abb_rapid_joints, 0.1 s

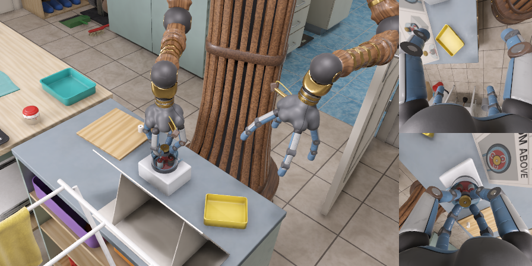R joints -5 15 -9 85 2 -99 111, 642 -119 155, 0 0 -100, -12 -99 0, 37, tips 0 -29 179, 28 0 179, 0 28 179, -28 0 179. L joints 67 45 -92 102 55 -85 47, 633 247 264, 9 -25 -96, -97 -23 -3, 195, tips 0 110 179, 110 0 179, 0 -110 179, -110 0 179. Torso joints 655. Camera 1584 241 1069, -74 -19 -64, -29 95 5
T_ROB_R: MoveAbsJ [-5.4,15.2,-8.6,84.5,2.3,-99.3,111.1], vmax, fine, tool0;
T_ROB_R: g_MoveTo 37.1;
T_ROB_R: Set_thumb [0.0,-28.5,178.9];
T_ROB_R: Set_index [28.1,-0.3,178.9];
T_ROB_R: Set_middle [0.2,28.2,178.7];
T_ROB_R: Set_ring [-27.9,0.2,179.2];
T_ROB_L: MoveAbsJ [67.2,45.3,-92.2,102.4,54.8,-84.8,46.6], vmax, fine, tool0;
T_ROB_L: g_MoveTo 195.4;
T_ROB_L: Set_thumb [0.0,109.8,178.8];
T_ROB_L: Set_index [109.9,0.0,178.8];
T_ROB_L: Set_middle [0.0,-109.9,178.8];
T_ROB_L: Set_ring [-109.9,0.0,178.8];
Set_torso [654.8];

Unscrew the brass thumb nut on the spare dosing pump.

T_ROB_R: MoveAbsJ [-8.3,15.1,-5.0,84.6,1.3,-99.4,134.2], vmax, fine, tool0;
T_ROB_R: g_MoveTo 36.9;
T_ROB_R: Set_thumb [0.0,-28.0,178.8];
T_ROB_R: Set_index [27.9,-0.4,178.9];
T_ROB_R: Set_middle [0.0,28.3,178.7];
T_ROB_R: Set_ring [-27.8,0.2,179.2];
